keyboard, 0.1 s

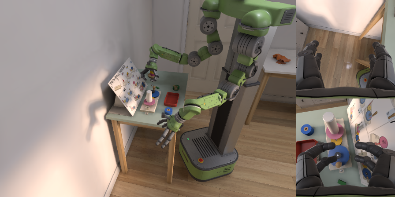R -21 756 1233, -24 77 -59, -92 0 38, 42, tips 19 -29 131, 18 29 131, -18 29 130, -18 -29 130. L 48 778 703, -60 80 5, 8 0 100, 126, tips 18 74 147, 18 -74 147, -18 -74 147, -18 74 147. Base. Camera 902, -2 60 80, 100 3 0

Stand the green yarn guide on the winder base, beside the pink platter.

R> d6 f9 w11 k1 q7 x1
